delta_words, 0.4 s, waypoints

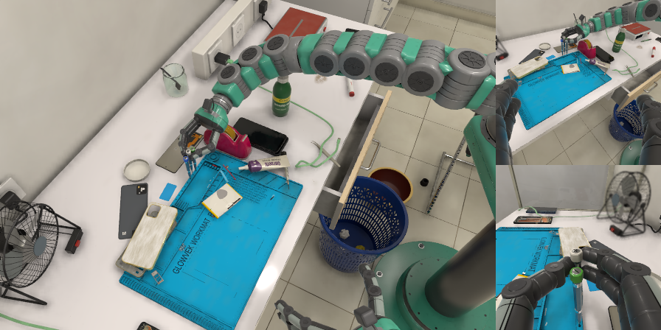R -159 816 617, -49 24 -84, -87 -9 48, 4, tips 0 -12 146, 12 10 147, -12 9 147. L 117 620 193, -36 47 81, 90 -3 43, 126, tips 0 75 145, 12 -74 147, -12 -74 147. Camera 1681, -1 82 58, 100 1 0

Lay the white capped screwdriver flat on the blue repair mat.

R left 1 up 124 close 4t500507497i500494497m500495498 L right 0
